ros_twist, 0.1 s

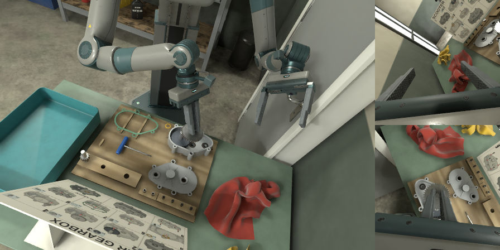R 604 50 141, 37 27 -89, 60 -80 1, 13. L 643 289 268, 88 -32 -36, -48 -55 -68, 128. Base. Camera 1041 -102 757, -58 17 -79, 4 98 18

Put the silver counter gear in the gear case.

right_twist: {linear: {x: -0.009, y: 0.014, z: -0.134}, angular: {x: 0.00, y: 0.00, z: 0.00}}
right_gripper: {position: 0.000}
left_twist: {linear: {x: 0.000, y: 0.000, z: 0.000}, angular: {x: 0.00, y: 0.00, z: 0.00}}
left_gripper: {position: 0.128}
cmd_vel: {linear: {x: 0.000, y: 0.000}, angular: {z: 0.00}}
